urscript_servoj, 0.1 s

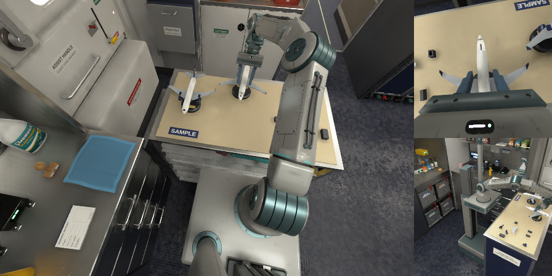R joints 7 62 33 58 -17 97 25, 610 100 111, -53 4 -85, 8 100 0, 46. Torso joints 577. Base. Camera -14 162 688, 45 9 -89, 19 -98 0
servoj([0.1256, 1.0745, 0.5838, 1.0123, -0.3011, 1.6904, 0.4435])
rq_move(149)
set_torso([0.577])
set_base([0.000, 0.000, 0.0000])

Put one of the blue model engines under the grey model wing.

servoj([0.1444, 1.0424, 0.5782, 1.0052, -0.2689, 1.7050, 0.4867])
set_base([0.000, 0.000, 0.0006])
